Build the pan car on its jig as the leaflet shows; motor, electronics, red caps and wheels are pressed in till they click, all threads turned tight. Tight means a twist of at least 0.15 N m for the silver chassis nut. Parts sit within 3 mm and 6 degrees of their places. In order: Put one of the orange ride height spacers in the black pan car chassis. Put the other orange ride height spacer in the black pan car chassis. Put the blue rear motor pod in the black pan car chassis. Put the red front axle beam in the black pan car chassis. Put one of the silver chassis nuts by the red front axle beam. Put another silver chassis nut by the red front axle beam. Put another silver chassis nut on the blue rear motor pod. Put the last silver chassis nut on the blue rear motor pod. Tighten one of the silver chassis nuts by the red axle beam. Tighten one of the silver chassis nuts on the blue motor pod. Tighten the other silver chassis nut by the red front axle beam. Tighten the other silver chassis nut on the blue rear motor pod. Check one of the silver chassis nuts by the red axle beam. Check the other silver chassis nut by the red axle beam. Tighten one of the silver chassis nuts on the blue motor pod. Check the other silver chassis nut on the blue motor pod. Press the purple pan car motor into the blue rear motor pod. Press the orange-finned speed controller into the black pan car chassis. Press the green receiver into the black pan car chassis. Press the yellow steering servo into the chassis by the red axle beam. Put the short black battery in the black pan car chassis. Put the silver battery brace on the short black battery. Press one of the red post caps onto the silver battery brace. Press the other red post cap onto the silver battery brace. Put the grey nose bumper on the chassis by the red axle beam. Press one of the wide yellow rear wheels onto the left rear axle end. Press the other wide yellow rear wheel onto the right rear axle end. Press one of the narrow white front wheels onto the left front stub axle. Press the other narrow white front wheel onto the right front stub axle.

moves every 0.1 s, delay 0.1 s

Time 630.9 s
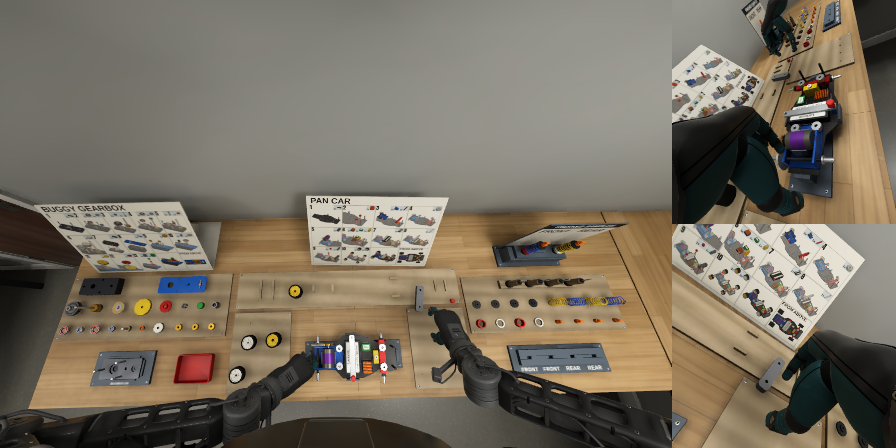C569 R579701246502600499504501600029t515516625i515577626m506543574r490540566e640592197 L477697215499600500418499443036t515489624i515417625m506456574r490460566e372616200 E500569

R548526530500523500500
R543525527500521499500
R534520521500516499500e495515501
R523514515500511500500
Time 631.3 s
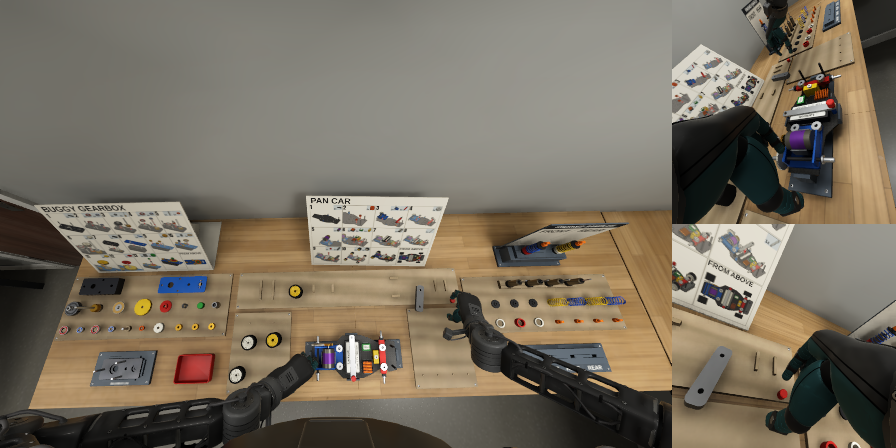C569 R600710259501600499537500593029t515516625i515577626m506543574r490540566e639597197 L477697215499600500418499443036t515489624i515417625m506456574r490460566e372616200 E500569

R512507508
hold
R500500499500500499500
hold
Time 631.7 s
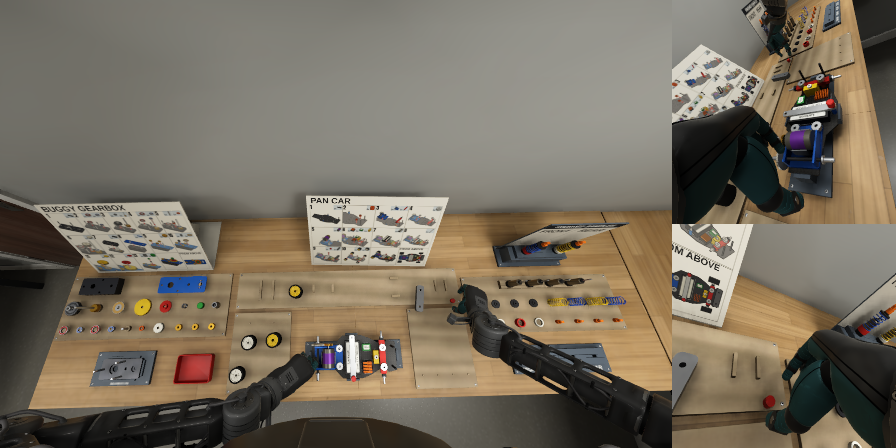C569 R606712264501600499547500588029t515516625i515577626m506543574r490540566e637597199 L476695216499600500418499443036t515489624i515417625m506456574r490460566e371614202 E500569

hold
R500508500t500506500i500494500
R500515500
R499517500t500505500i500494500
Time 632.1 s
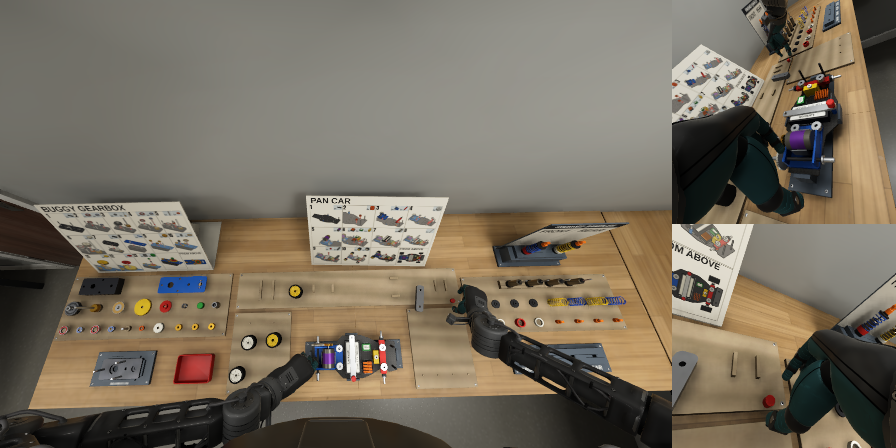C569 R607715263502600499547500589027t515518625i515576626m506543574r490540566e637600198 L477697215499600500418499443036t515489624i515417625m506456574r490460566e372615200 E500569

R500514500t500505500i500494500
R500508500t500505500i500494500
R500503500t500505500i500494500
Rt500505500i500493500
